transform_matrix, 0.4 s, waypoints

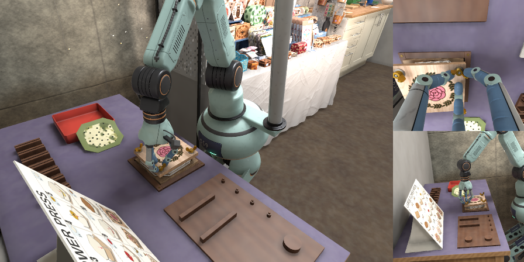R 382 143 68, 1 0 -100, 86 -51 1, 22, tips 0 -17 146, 20 9 148, -15 9 147. Base. Camera 690 650 560, -56 -62 -54, -75 66 1
matrix: 0.513 0.858 0.007 0.382 0.858 -0.513 0.002 0.143 0.006 0.005 -1.000 0.068; gripper: 0.022; thumb: 0.000 -0.017 0.146; index: 0.020 0.009 0.148; middle: -0.015 0.009 0.147
base: 0.000 0.000 0.000

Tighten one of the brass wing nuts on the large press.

matrix: 0.794 0.608 0.009 0.379 0.608 -0.794 0.000 0.145 0.007 0.005 -1.000 0.067; gripper: 0.007; thumb: 0.000 -0.019 0.147; index: 0.009 0.010 0.145; middle: -0.016 0.009 0.147
